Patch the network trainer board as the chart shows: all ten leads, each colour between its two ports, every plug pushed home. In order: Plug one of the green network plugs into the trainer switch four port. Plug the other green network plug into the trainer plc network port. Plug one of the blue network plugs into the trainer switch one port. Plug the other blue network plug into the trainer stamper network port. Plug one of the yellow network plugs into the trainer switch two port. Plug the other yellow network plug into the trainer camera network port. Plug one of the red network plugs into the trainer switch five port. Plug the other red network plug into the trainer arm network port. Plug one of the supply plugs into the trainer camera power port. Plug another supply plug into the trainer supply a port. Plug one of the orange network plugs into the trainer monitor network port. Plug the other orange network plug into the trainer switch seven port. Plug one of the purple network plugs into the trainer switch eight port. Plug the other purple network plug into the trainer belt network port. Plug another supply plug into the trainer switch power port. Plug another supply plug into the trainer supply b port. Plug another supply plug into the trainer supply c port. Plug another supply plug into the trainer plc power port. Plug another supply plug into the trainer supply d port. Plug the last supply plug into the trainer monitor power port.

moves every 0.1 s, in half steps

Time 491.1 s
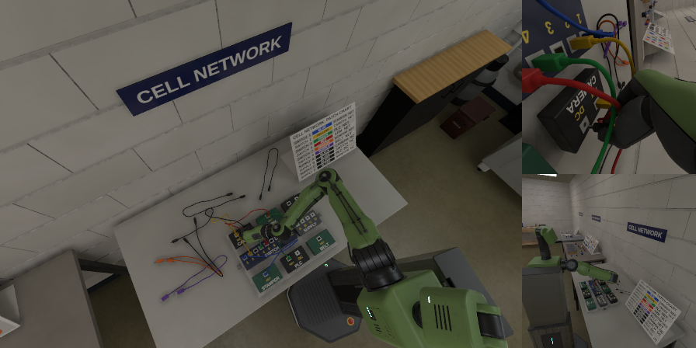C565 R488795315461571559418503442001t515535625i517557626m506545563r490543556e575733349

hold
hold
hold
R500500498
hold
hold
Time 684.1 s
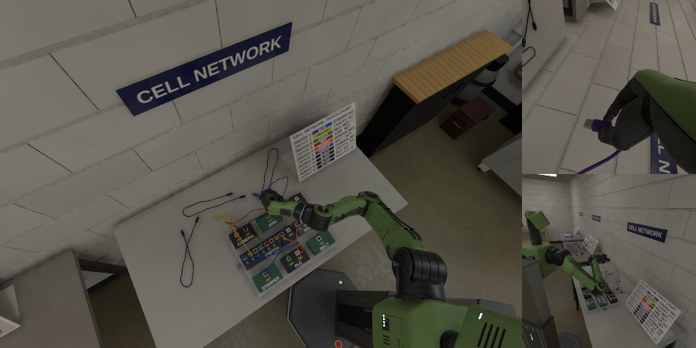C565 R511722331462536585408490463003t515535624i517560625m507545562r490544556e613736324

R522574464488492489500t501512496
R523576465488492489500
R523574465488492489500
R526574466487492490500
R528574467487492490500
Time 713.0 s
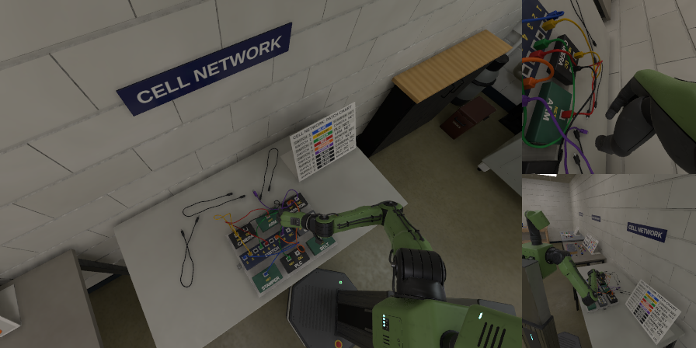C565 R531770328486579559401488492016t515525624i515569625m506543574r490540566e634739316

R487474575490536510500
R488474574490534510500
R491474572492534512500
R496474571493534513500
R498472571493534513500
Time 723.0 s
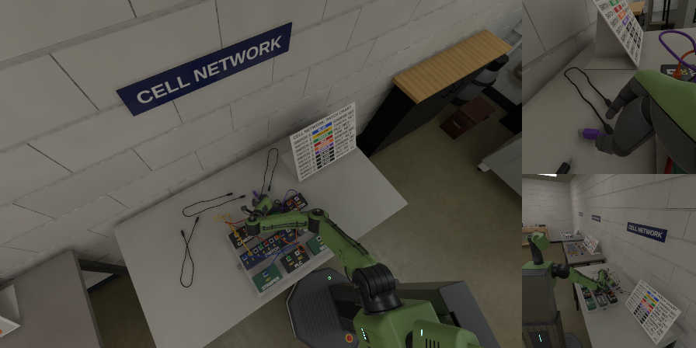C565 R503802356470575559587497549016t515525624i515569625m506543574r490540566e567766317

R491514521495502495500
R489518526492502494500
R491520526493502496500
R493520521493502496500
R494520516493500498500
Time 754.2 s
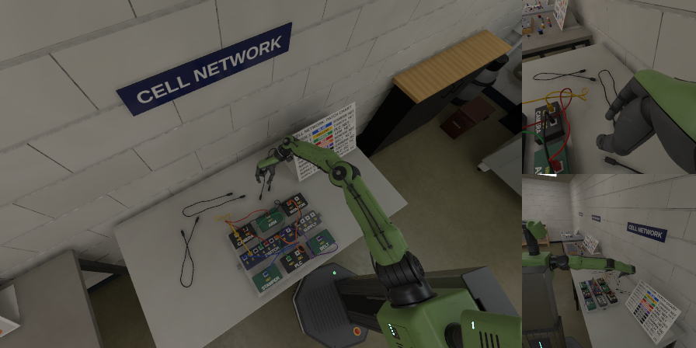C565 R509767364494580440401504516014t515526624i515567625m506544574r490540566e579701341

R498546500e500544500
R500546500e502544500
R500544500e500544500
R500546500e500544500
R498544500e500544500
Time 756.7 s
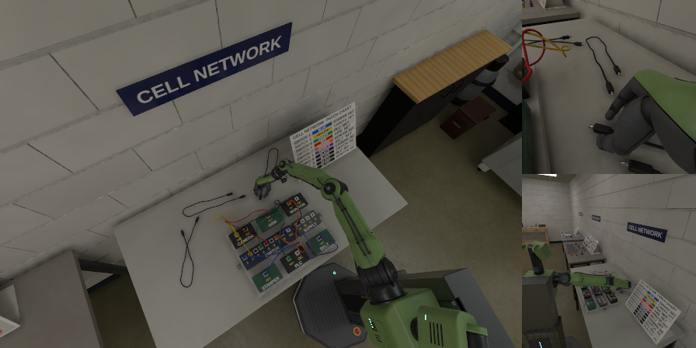C565 R507811363488583446403500522014t515526624i515567625m506544574r490540566e582739341

R500514498
R500508498502502500500
hold
R500502498
hold
Rt500503501i500496500
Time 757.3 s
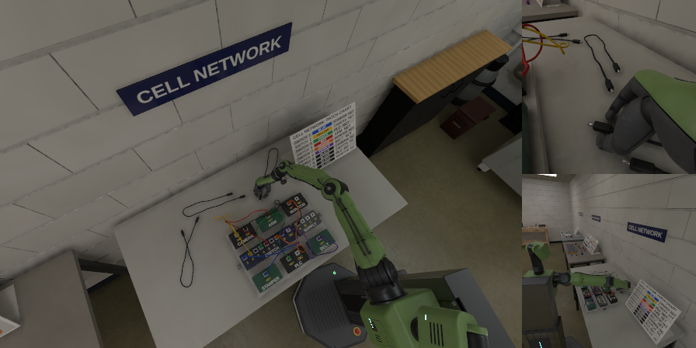C565 R506812363487584447403500523014t515527624i515567625m506544574r490540566e582739341

Rt500504500i500495500
Rt500505500i500495500
Rt499506500i500495500
Ri500495500
Rt499505500i501494500
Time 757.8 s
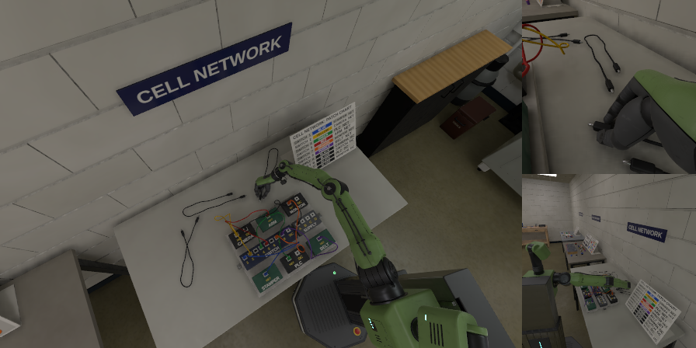C565 R506812363487584447403500523004t516533625i516559626m506544574r490540566e582739341

Rt499506500i501494500
Rt499504500i501497500
Rt499506498i501494498m500500499
Rt500511495i502489495m500500497r500500497
Rt500516494i502485494
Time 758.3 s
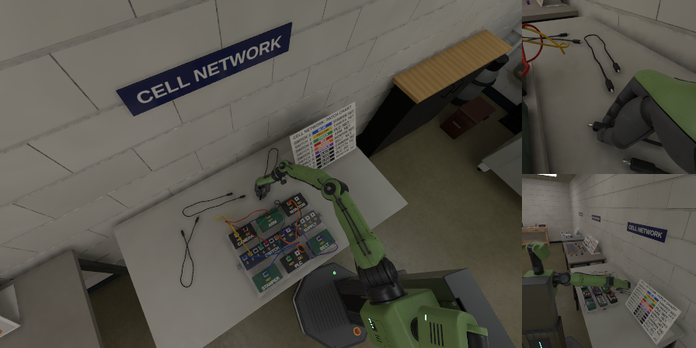C565 R506813363487584447403500523001t516534624i516556625m506544572r490540564e582739341

Rm500500497r500500497
Rm500500497r500500497
Rm500500497
Rm500500497r500500497
hold
R500496500m500500497r500501497
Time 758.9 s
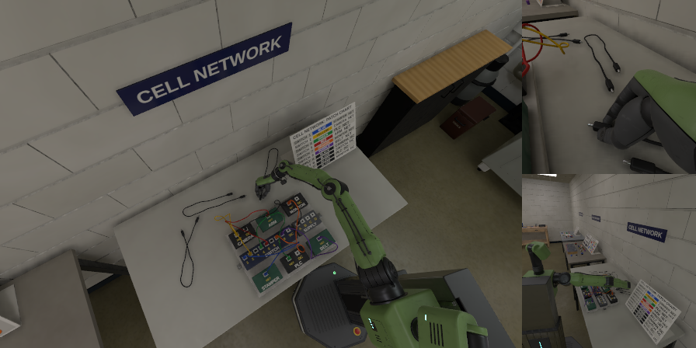C565 R506812363487584447403500523001t516535624i516556625m507544568r490540559e582739341

R500488500e500488500
R500476498t501512496i502488495m500500497r500501498e500478500
R501466498t501508498i501492498m500500497r500501498e500468500
R501458498t501507498i501494498r500501499e500460500
R502452500m500501500r500501500e498456500
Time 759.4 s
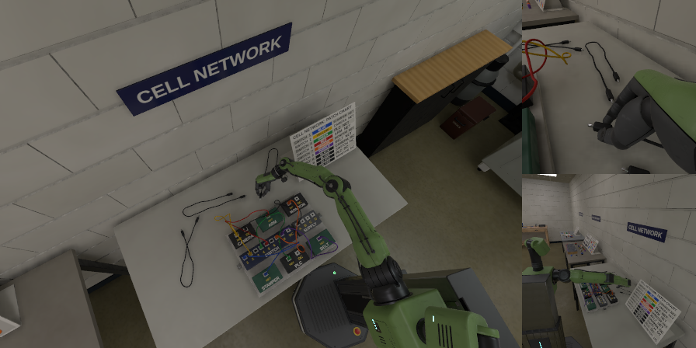C565 R506804363487584447403500523001t516535624i516557626m507544563r490542556e582732341

R500446500t501507498m500500501r500500501e496452499
R500444498e496452499
R501448498e498454500
R503454497e500456500
R501452498e500456500
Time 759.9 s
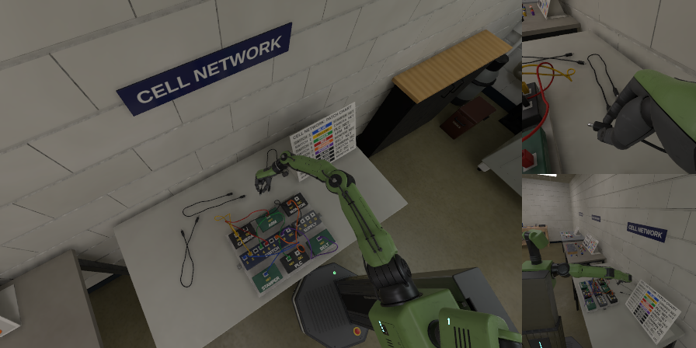C565 R506790363488583446403500523001t516535624i516557626m507544564r490542557e582719341

R501452498e498456500
R501452498e500456500
R501454498e500456500
R501454498e500456500
R503454497e500456500
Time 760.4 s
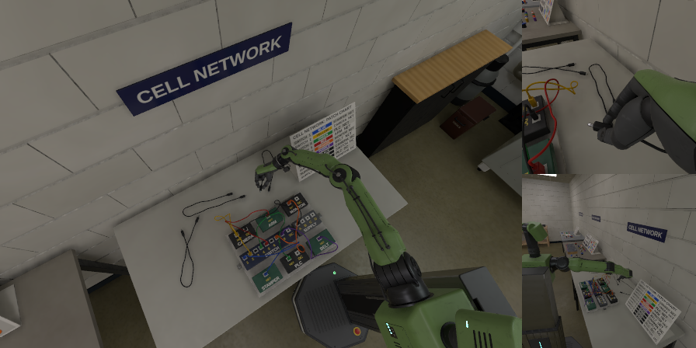C565 R506778363488583446403500523001t516535624i516557626m507544564r490542557e582706341

R503454497e500456500
R501452498e500456500
R501454498e500456500
R501454498e500456500
R501454498e500456500
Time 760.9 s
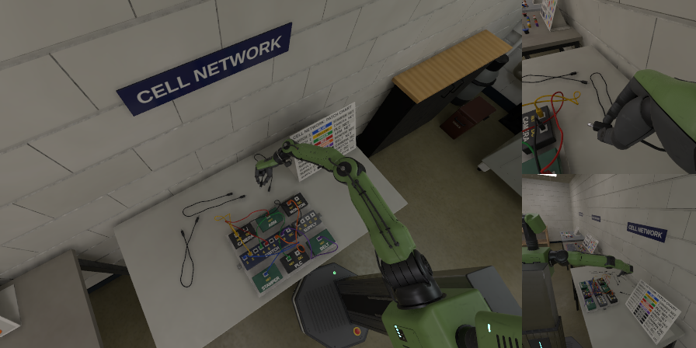C565 R506765363488583446403500523001t516535624i516557626m507544564r490542557e582694341

R501452498e498456500
R501454496e500456500
R501454498e500456500
R501456498e500456500
R501462498e502458500
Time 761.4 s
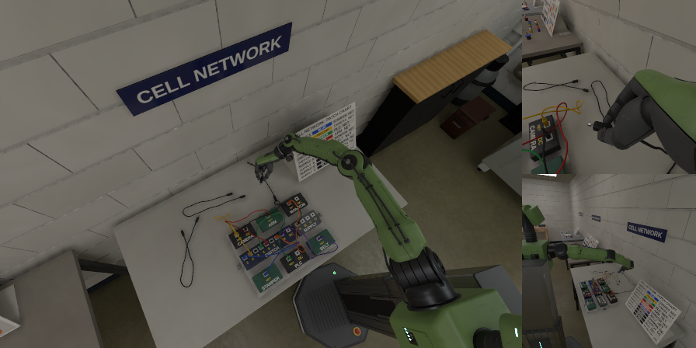C565 R506753363488584447403500523001t516535624i516557626m507544564r490542557e582681341

R501472498e502468501
R502482500e502482500
R500492500
hold
hold
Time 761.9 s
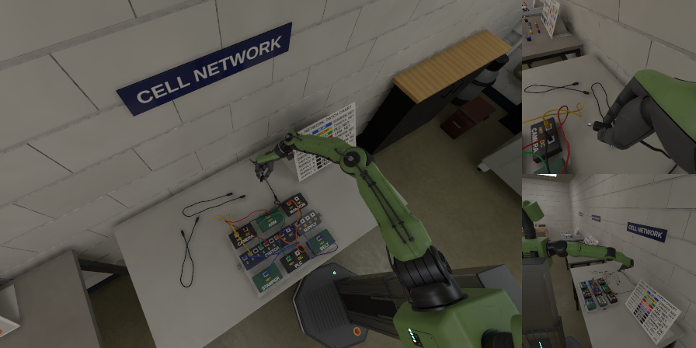C565 R506750363487584447403500523001t516535624i516557626m507544564r490542557e582677341

hold
hold
hold
hold
hold
hold
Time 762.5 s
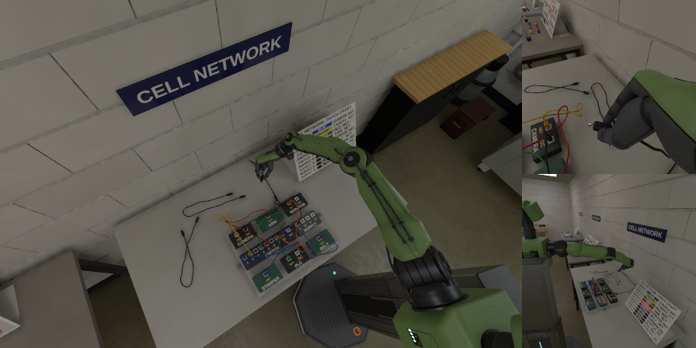C565 R506750363487584447403500523001t516535624i516557626m507544564r490542557e582677341

R488508493512494507500t502507498i501492497r500500501
R476518483523486517500
R471520480527484520500t501508498r500501500
R471518482529486520500t501509497i502491497m500500499
R469516481529486520500t500508498i501492498r500500499
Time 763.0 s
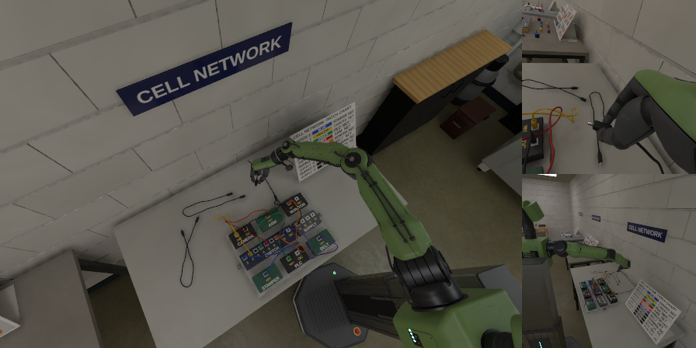C565 R500755360479591464402482510001t517534624i516557625m507544564r490543557e583679341

R469514481531488518500
R469510481531488518500
R468510479531488518500
R468508479532488515500
R468504479532488515500
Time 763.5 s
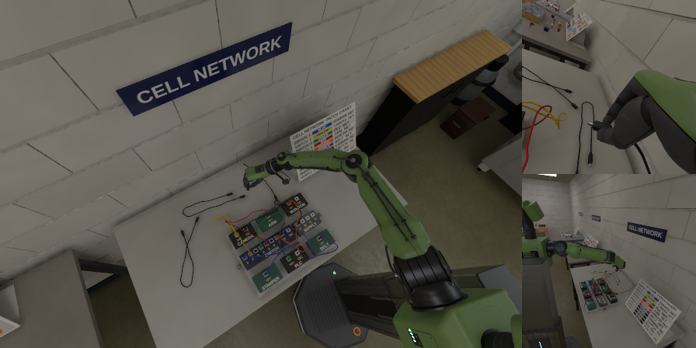C565 R490758355468594489406467490001t516534625i516557626m507544564r490542557e585683341

R468502477532488515500
R470500476532490515500
R470496476532490513500
R469494474534490513500
R469490474536492512500
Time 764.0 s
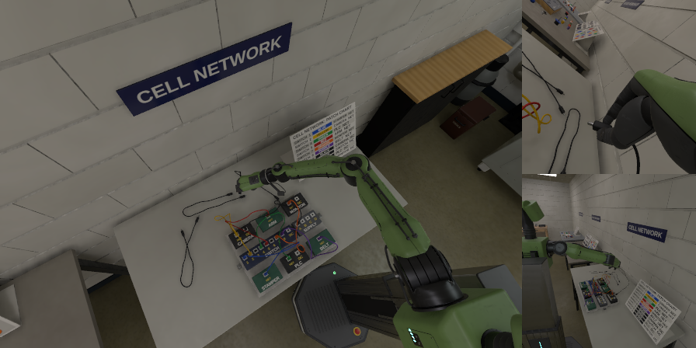C565 R481757349456589514413461470001t517534625i516557626m507544564r490542557e585687340

R471488474535492510500
R473486473535492510500
R473482473535492510500
R473478471535492508500
R475478471535494508500
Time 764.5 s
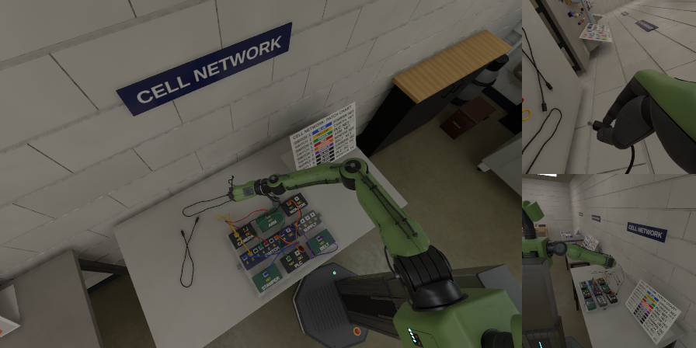C565 R474752343447576538419468452001t517534625i516557626m507544564r490542557e585692339

R477474472536494506500
R479472472536494506500
R481468470536494506500
R483466469536494504500
R485464471538496504500
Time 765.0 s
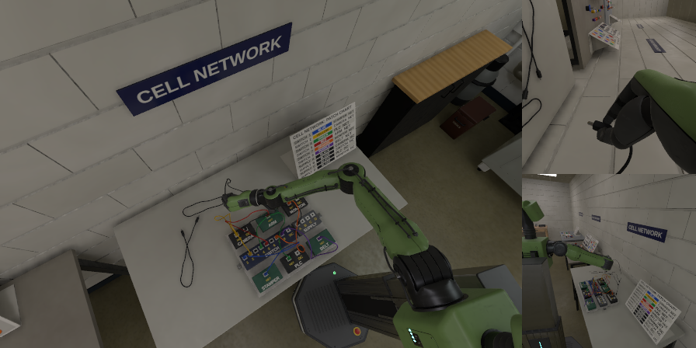C565 R468743336442557558423483439001t517534625i516557626m507544564r490542557e584696337

R487460470537496502500
R488458468537496502500
R491456469537496500500
R493454469537496500500
R495454468536496498500
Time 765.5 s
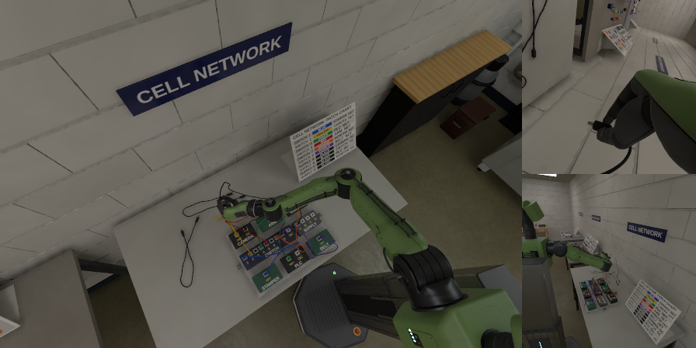C565 R466731328439534572425506434001t517534625i516557626m507544564r490542557e581701334

R497454470534496498500
R500458475530498497500
R501474485520498497500
hold
hold
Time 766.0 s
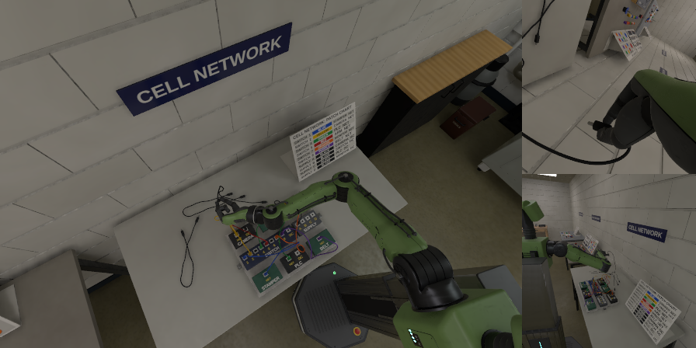C565 R466723324438521576427520435001t517534625i516557626m507544564r490542557e580704332

R500500500
hold
B500500497
B500500486
B500500469
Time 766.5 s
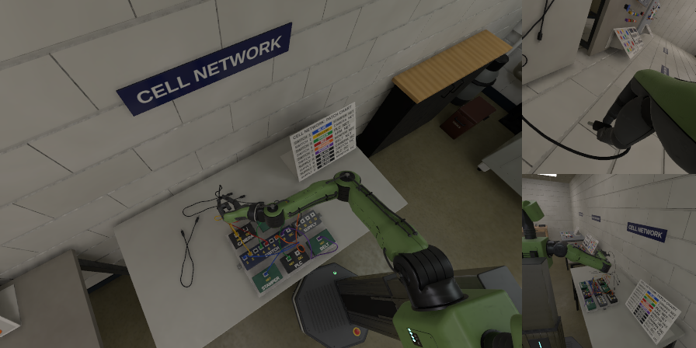C565 R468723328440521577425520437001t517534625i516557626m507544564r490542557e581704333

R503500503 B500500452
R504498505 B500500441
R504498505 B500500437
B500500438
R499498498500502500500 B500500445
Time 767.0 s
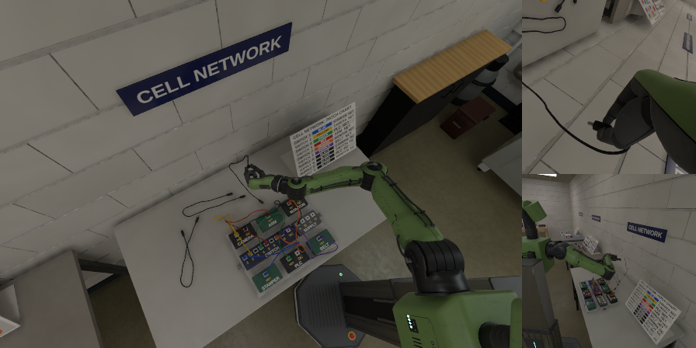C565 R496723363459521589413519455001t517534625i516557626m507544564r490542557e606703342

B500500458
R498500496500500500500 B500500475
R495500496
R495500496
hold
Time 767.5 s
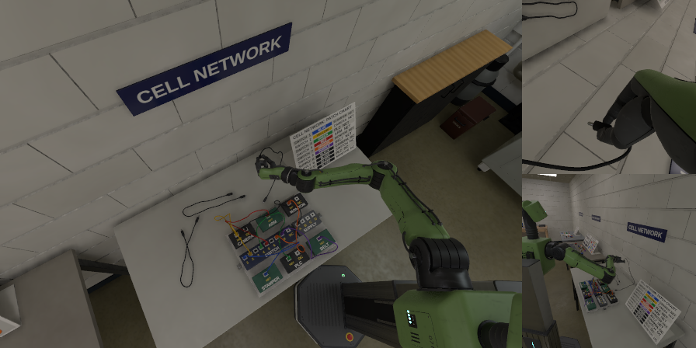C565 R505723371465521591410519461001t517534625i516557626m507544564r490542557e615704343

hold
hold
hold
hold
hold
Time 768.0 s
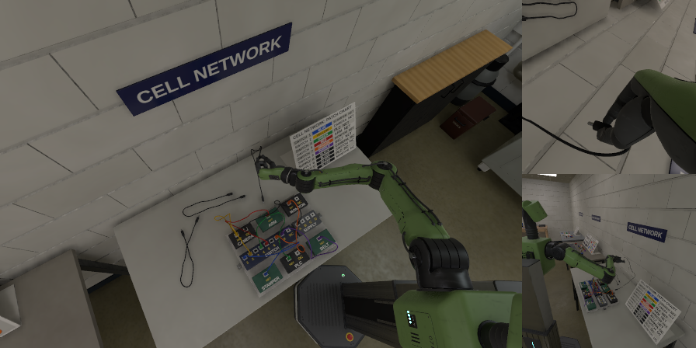C565 R504723371465521591410519461001t517534625i516557626m507544564r490542557e615704343

hold
hold
R491474501502500503500i502491497
R481446500505502509500
R477426500505502513500
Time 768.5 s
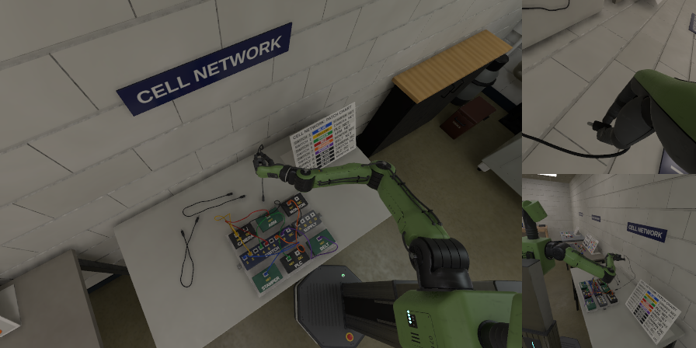C565 R502716371465518592409516462001t517534625i517557626m507544564r490542557e613704343

R475416501506502515500
R476410503508502514500
R480408502508502514500
R485406502506504515500
R488404503508504516500
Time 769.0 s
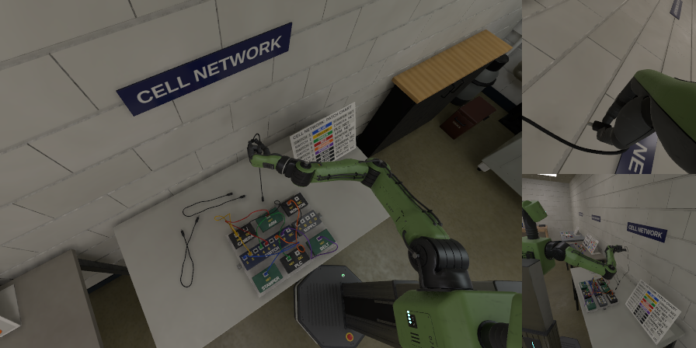C565 R497691372466507594406506465001t517534625i517557626m507544564r490542557e607701344

R490406503506504515500
R495410503506504515500
R498416501508502514500
R501422502507502512500
R504430502504504511500
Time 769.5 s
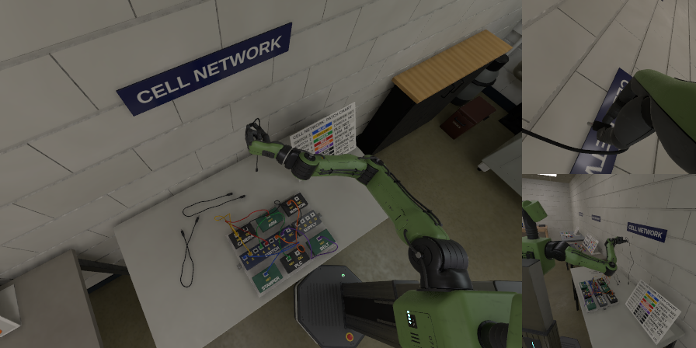C565 R496669372468497595405496468001t517534625i517557626m507544564r490542557e601697344

R505440501503504510500
R504450500502502508500
R504456500504502507500
R505464501503502505500
R504474500502502503500
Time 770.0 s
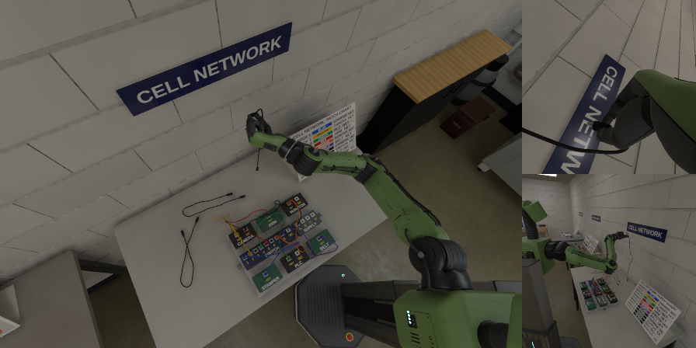C565 R498657373471493595405490470001t517534625i517557626m507544564r490542557e598695345

R503484501
R500494500501500502500
hold
hold
hold
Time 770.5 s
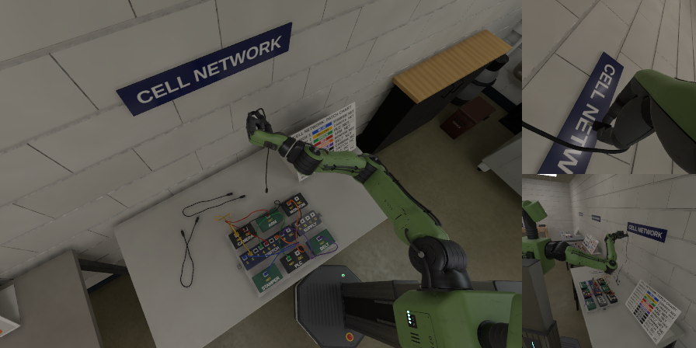C565 R498656373471493595405490470001t517534625i517557626m507544564r490542557e598694345

hold
hold
hold
hold
hold
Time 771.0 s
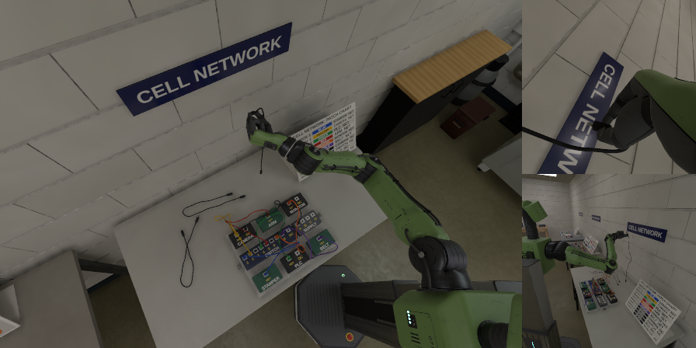C565 R498656373471493595405490470001t517534625i517557626m507544564r490542557e598694345

hold
hold
hold
hold
hold
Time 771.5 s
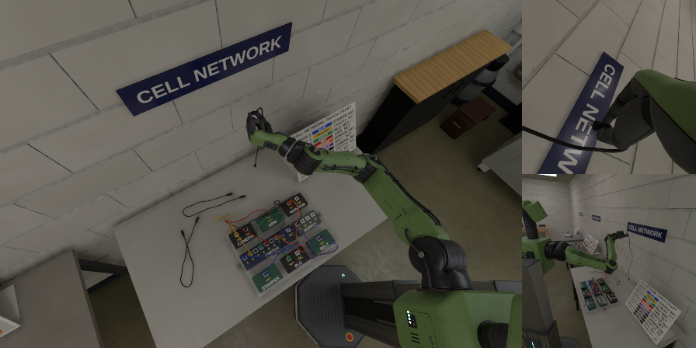C565 R498656373471493595405490470001t517534625i517557626m507544564r490542557e598694345

hold
R502500499500500500500
hold
hold
hold
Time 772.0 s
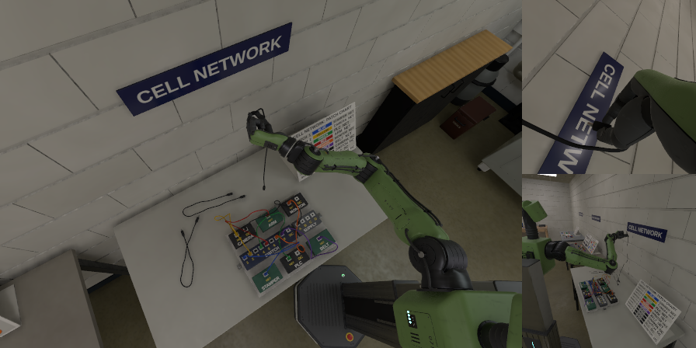C565 R498656373471493595405490470001t517534625i517557626m507544564r490542557e598694345

R499500498
hold
hold
hold
hold
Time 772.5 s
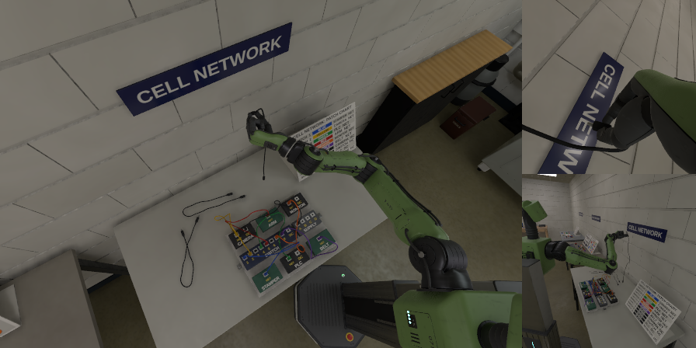C565 R498656373471493595405490470001t517534625i517557626m507544564r490542557e598694345

hold
hold
hold
hold
hold
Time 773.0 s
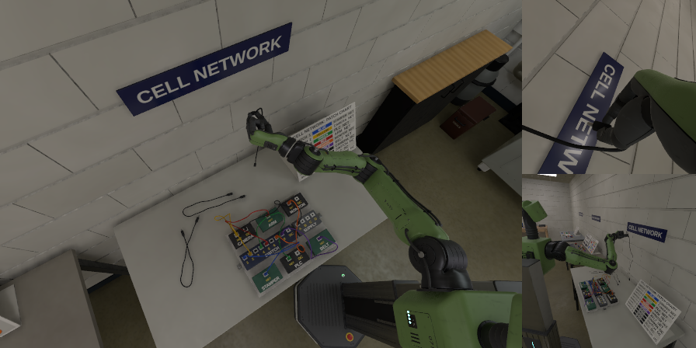C565 R498656373471493595405490470001t517534625i517557626m507544564r490542557e598694345

hold
hold
hold
hold
hold
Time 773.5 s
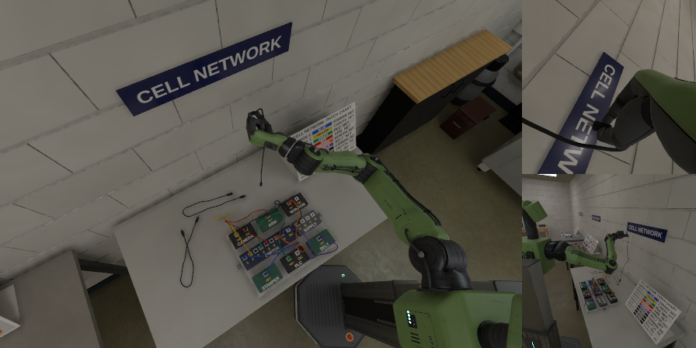C565 R498656373471493595405490470001t517534625i517557626m507544564r490542557e598694345

hold
hold
hold
hold
hold
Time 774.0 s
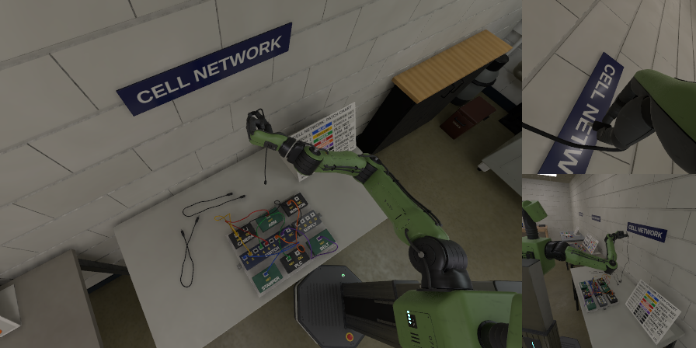C565 R498656373471493595405490470001t517534625i517557626m507544564r490542557e598694345

hold
hold
hold
hold
hold
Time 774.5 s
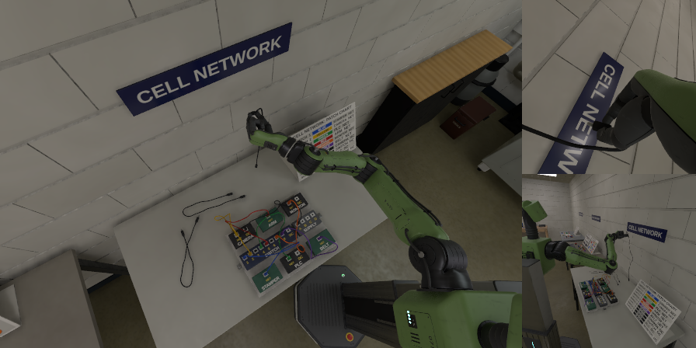C565 R498656373471493595405490470001t517534625i517557626m507544564r490542557e598694345

hold
hold
hold
R499500505498502501500
R497502514495502503500
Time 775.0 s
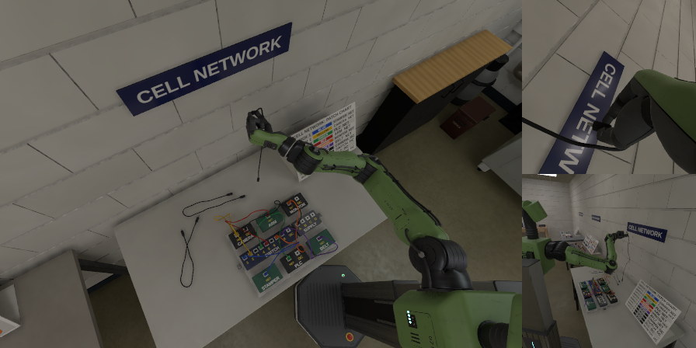C565 R498656374471494596405489471001t517534625i517557626m507544564r490542557e597694345

R495504519493504504500
R493504523490504503500
R490506527489506504500
R488508531489506504500
R486512532487506505500
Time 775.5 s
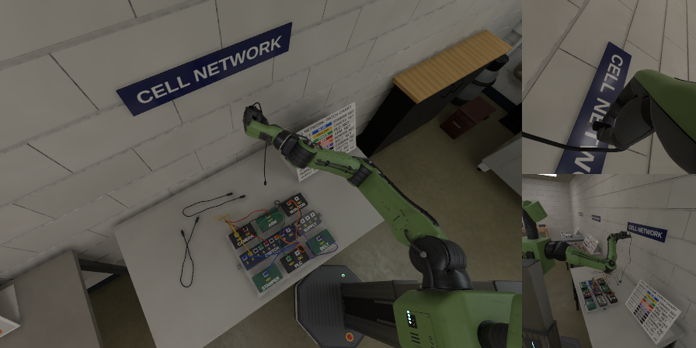C565 R495658381476502597404483477001t517534625i517557626m507544564r490542557e593697342

R486512532485506506500
R485516530484506505500
R484520528486506504500
R484524524486504504500
R485528518487504501500
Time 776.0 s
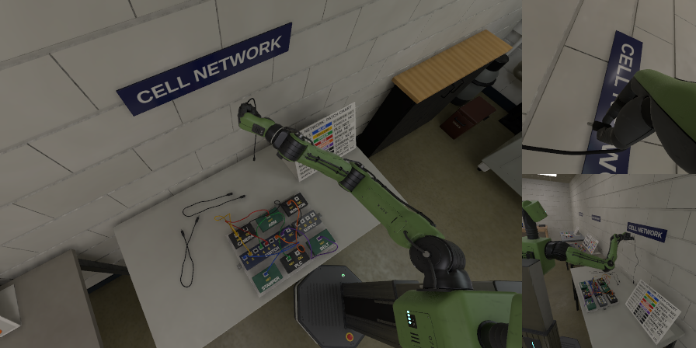C565 R491665389480516597404476484001t517534625i517557626m507544564r490542557e586699339

R488532512490502499500
R491536505493502497500
R497538502496502493500
R502538499499500491500
R502540496501500490500
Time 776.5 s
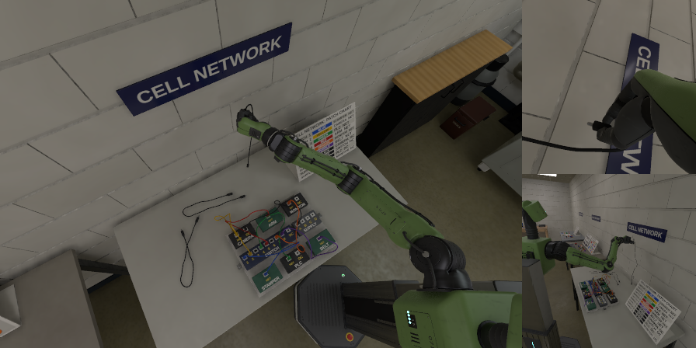C565 R490675390482521596403481486001t517534625i517557626m507544564r490542557e585702337

R504540495501500490500
R506538494501500490500
R508534493502498492500
R515528486506496490500
R524524478511496487500
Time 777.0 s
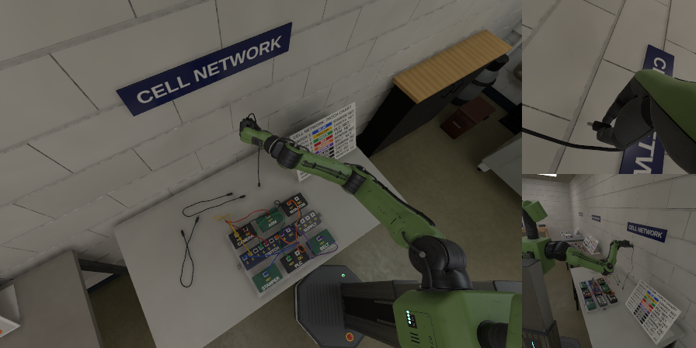C565 R493684388483519597402491484001t517534625i517557626m507544564r490542557e590704338

R533528466516494481500
R538538454519490477500
R538546442520486474500t501510497i501490496
R536552436517486474500t501511496i501488495r500501499
R534556433512484474500t502513496i502487495m500501499
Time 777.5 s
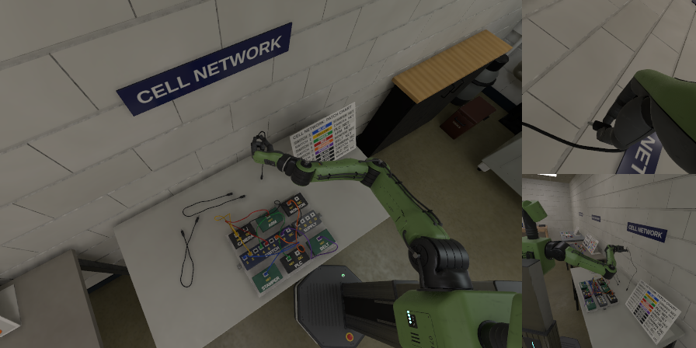C565 R502695374475507596405516474001t517534624i516556625m507544564r490543556e606700344

R532560432511484475500t501515495i502485494
R533564434506484478500t501517495i503484494
R534566436502486480500t501517494i503483493
R534566440499486479500
R537568441496488481500
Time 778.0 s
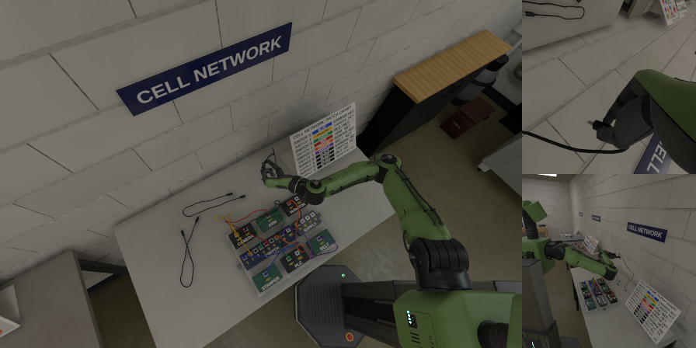C565 R511711356462509592415535461001t518535624i516556625m507545563r490543556e616696346

R538568442492488484500
R539568444491488485500
R539568449489490486500
R538570451486492488500
R538572454482492490500
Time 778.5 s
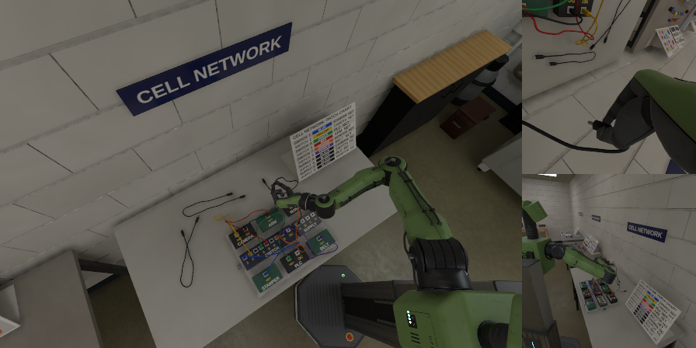C565 R520730342456524586424541450001t518535624i516556625m507545563r490543556e623699345

R536572455479494492500t500514495i503485494
R536572455475494494500t500515495i503483493
R536572455474496495500t500514495i503485494
R534572456475498497500t499512496i502487495
R534572456473500498500t499510497i502488496
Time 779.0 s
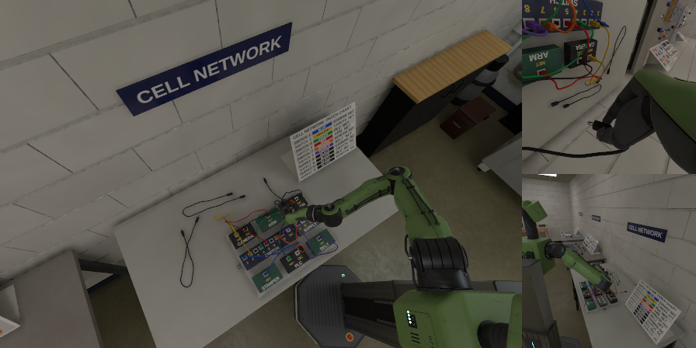C565 R529751329454545577428531439001t517535624i516556625m507545563r490543556e632708339

R533570454469500500500t499507498i501492497
R533566454469500500500
R533558457472502500500
R530550461475502501500m500499501
R526542466478502502500
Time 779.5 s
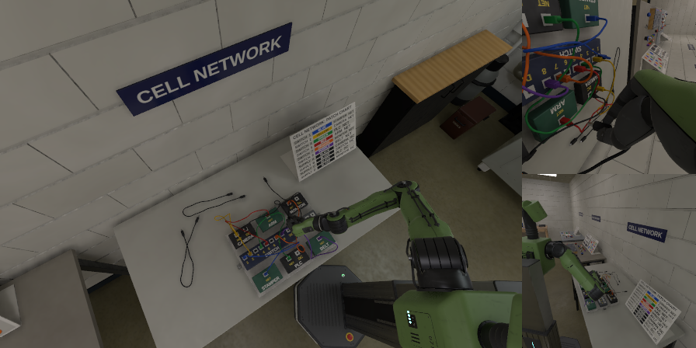C565 R538768317455562564426514434002t517534625i516556625m507545563r490543556e643718329

R524536470482502501500
R521528476486502499500
R516520481488502500500
hold
R502502496497500499500
